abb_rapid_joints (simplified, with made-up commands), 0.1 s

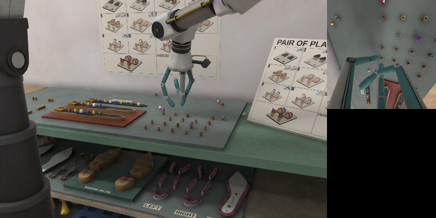R joints 51 61 -87 119 47 -58 -88, 502 -231 55, 25 15 -96, -88 44 -17, 40, tips 0 -17 200, -38 -22 123, -15 9 200. Torso joints 510. Base. Camera -457 -575 361, 88 37 -30, 38 -93 -3
MoveAbsJ [50.7,61.3,-86.6,118.7,46.8,-58.3,-88.4], v10, fine, tool0;
g_MoveTo 39.6;
Set_thumb [0.0,-17.3,199.7];
Set_index [-37.9,-21.6,122.6];
Set_middle [-15.2,9.0,199.9];
Set_torso [510.3];
Set_base [0.0,0.0,0.0];

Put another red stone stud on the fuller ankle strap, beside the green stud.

MoveAbsJ [57.1,62.9,-87.5,110.4,62.4,-63.4,-103.2], v400, fine, tool0;
g_MoveTo 39.7;
Set_thumb [0.0,-17.8,199.7];
Set_index [-37.9,-21.6,123.1];
Set_middle [-14.6,9.4,200.4];
Set_base [0.1,-0.2,0.0];
